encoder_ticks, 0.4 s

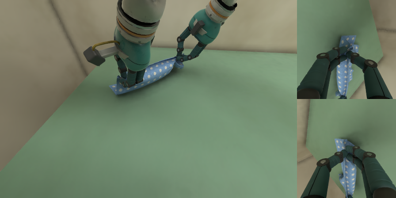R joints 78 43 -76 80 -104 49 12, 598 -63 70, 36 35 -87, -61 -61 -50, 0, tips 0 -5 145, 12 5 147, -12 5 147. L joints 93 35 -96 110 -117 91 143, 433 105 71, 36 35 -86, 62 60 50, 0, tips 0 7 145, 12 -6 147, -12 -5 147. Torso joints 485. Base. Head 7 46. Camera 188 10 243, 69 8 -72, 12 -99 0
2936,2533,1187,2964,861,2611,2185,0,0,-5,145,12,5,147,-12,5,147,3106,2442,958,3295,721,3089,3675,0,0,7,145,12,-6,147,-12,-5,147,485,0,0,2048,2127,2569

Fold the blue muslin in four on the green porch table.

2891,2578,1178,3029,816,2574,2214,0,0,13,134,12,-10,139,-12,-11,139,3084,2379,944,3282,702,3111,3726,0,0,-7,139,12,4,142,-12,5,142,485,0,0,2048,2127,2569
